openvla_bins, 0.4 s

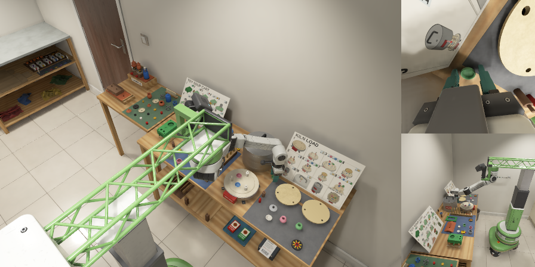R 468 275 1804, 3 71 71, 5 70 -71, 47. Base. Camera 2305, -4 -71 -71

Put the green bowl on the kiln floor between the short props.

128 128 128 128 128 128 79 128 128 128
